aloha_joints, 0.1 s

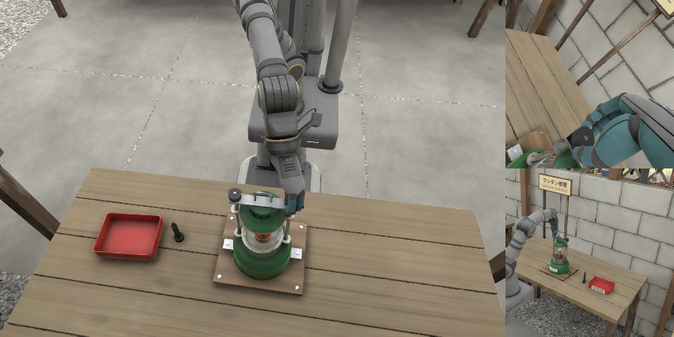R joints 53 24 70 90 -23 46 0, 548 56 289, -1 0 -100, 95 31 -1, 18, tips 10 23 104, 18 55 105, 3 54 104. Torso joints 475. Base. Camera 907 44 868, -59 -11 -80, -15 99 -2
[0.933, 0.415, 1.222, 1.576, -0.393, 0.798, 0.001, 0.23, 0.010, 0.023, 0.104, 0.018, 0.055, 0.105, 0.003, 0.054, 0.104, 0.475, 0.000, 0.000, 0.000]

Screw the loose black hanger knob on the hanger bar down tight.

[0.580, 0.271, 0.904, 1.592, -0.673, 0.891, 0.814, 0.05, 0.016, 0.046, 0.096, 0.017, 0.042, 0.100, 0.004, 0.050, 0.103, 0.475, 0.000, 0.000, 0.000]
